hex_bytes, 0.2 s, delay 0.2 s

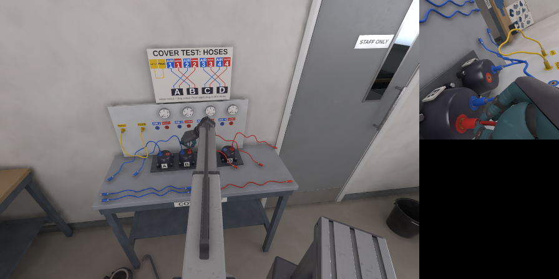R -129 719 947, -5 92 39, -99 0 -12, 11, tips 22 39 121, 21 57 121, 4 74 123, -12 74 119, -28 76 108. Base. Head -64 35. Camera 1696, 0 58 82, 100 0 0

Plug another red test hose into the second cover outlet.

80F7FB838800800800FFF8048357EE7F87E87F3800800800800800800800800800800800800800800
